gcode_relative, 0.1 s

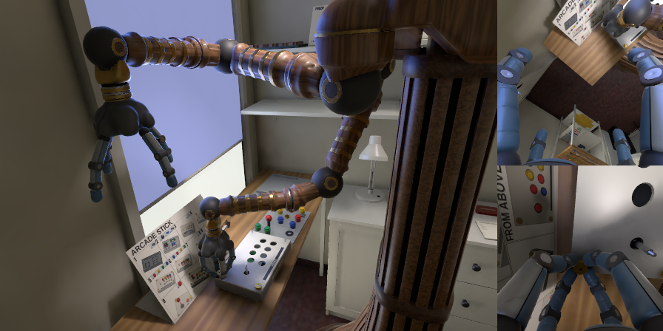R 527 229 919, 0 0 -100, -79 61 0, 22, tips 0 -20 180, 20 0 180, 0 22 179, -20 0 180. L 526 488 1449, 0 0 -100, 0 -100 0, 195, tips 0 110 179, 110 0 179, 0 -110 179, -110 0 179. Base. Camera -27 914 1722, 45 -80 -39, -88 -47 -7

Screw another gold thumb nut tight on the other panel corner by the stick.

T1 G91 G1 X0.0 Y0.0 Z0.0 A0.0 B0.0 C-5.0 S4.9
T1 M100 (thumb) 0.0 2.5 -1.2
T1 M100 (index) -3.5 0.0 -2.2
T1 M100 (middle) -0.4 -3.6 -2.1
T1 M100 (ring) 3.7 -0.4 -2.2
